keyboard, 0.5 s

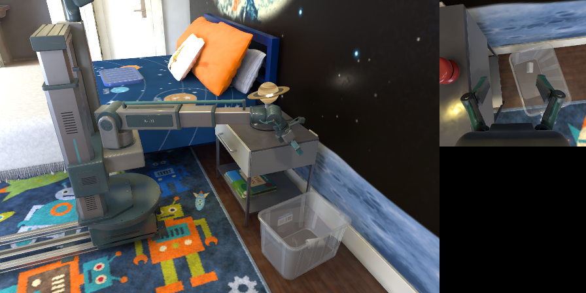R 362 736 1288, 55 82 14, 25 0 -97, 88. Base. Camera 1275, 0 49 87, 100 0 0

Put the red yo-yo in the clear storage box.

> a46 r52 w96 q1 l1
